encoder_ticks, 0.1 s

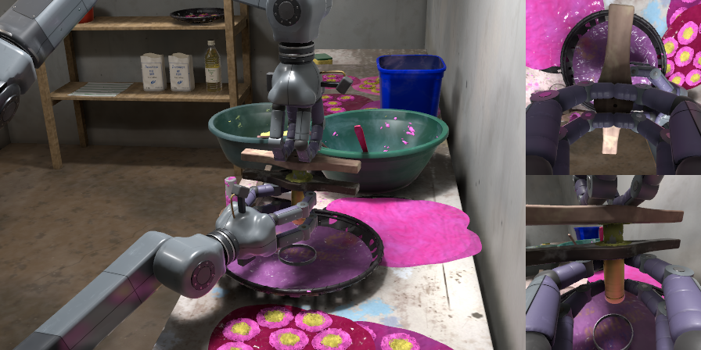R joints 14 0 -55 100 12 -15 91, 599 325 874, 54 84 6, 84 -54 -1, 24, tips 21 -21 175, 22 23 175, -22 23 175, -22 -20 174. L joints -28 132 21 92 -53 77 -82, 603 330 952, 0 -1 -100, -14 -99 1, 0, tips 22 7 153, 22 -6 153, -22 -6 153, -22 7 153. Torso joints 482. Camera 749 -736 1380, -18 90 -39, 98 18 -4
2210,2045,1426,3187,2180,1882,3086,24,21,-21,175,22,23,175,-22,23,175,-22,-20,174,1726,3554,2288,3093,1450,2920,1109,0,22,7,153,22,-6,153,-22,-6,153,-22,7,153,482

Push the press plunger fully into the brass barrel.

2211,2043,1427,3186,2181,1877,3084,9,22,8,160,22,-18,153,-22,-17,154,-22,18,153,1725,3554,2287,3094,1449,2916,1110,0,22,-9,143,22,17,137,-22,18,137,-22,-18,138,482
